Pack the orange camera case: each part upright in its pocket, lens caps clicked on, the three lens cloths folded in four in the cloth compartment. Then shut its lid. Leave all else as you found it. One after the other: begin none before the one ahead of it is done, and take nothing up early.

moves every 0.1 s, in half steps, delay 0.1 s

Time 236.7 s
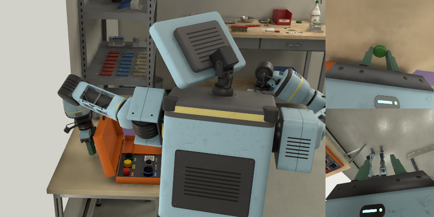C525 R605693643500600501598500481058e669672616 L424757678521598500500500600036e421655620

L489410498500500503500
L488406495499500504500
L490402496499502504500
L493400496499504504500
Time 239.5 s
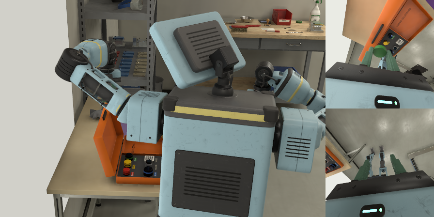C525 R605693643500600501598500481058e669672616 L447689672504599486596500528036e423625605

L532504494497534500500
L532506494499534501500
L532506494500534500500
L532506494499534499500
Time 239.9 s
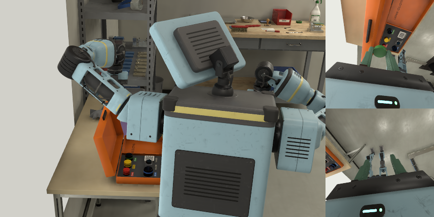C525 R605693643500600501598500481058e669672616 L453690671500599485600501506036e425624608

L532504494499534499500
L532506494499534499500
L532506494500534500500
L531510493499534501500
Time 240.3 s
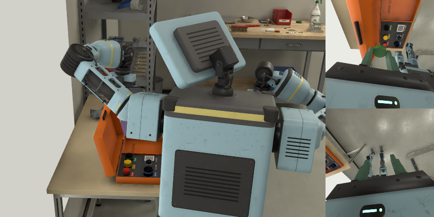C525 R605693643500600501598500481058e669672616 L461691669496599485597500477036e427623610

L529512494497534500500
L528516496499534499500
L525522496499534499500
L524528495499532501500
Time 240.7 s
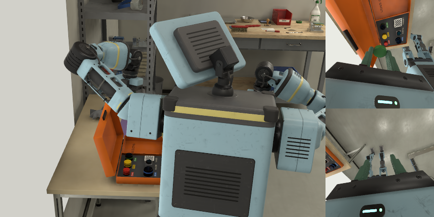C525 R605693643500600501598500481058e669672616 L467694668492599485588500453036e430622613

L520536496499534501500
L517544496500534500500
L511558497500534500500
L506570497499532501500e504526528
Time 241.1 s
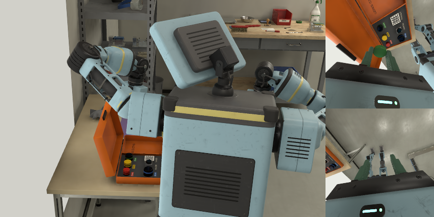C525 R605693643500600501598500481058e669672616 L471703667488598487573500432036e432623617

L500580497496534502500
L499586499499534501500
L499584499500530500500
L496582499500524500500
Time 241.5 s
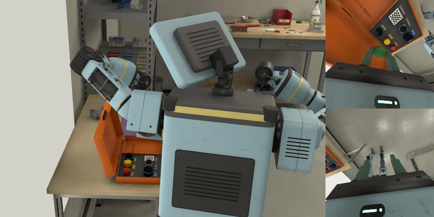C525 R605693643500600501598500481058e669672616 L472718667484598489557500418036e433628624

L493578499500516500500
L492572500500510500500
L489568500500508500500
L489562500500506500500
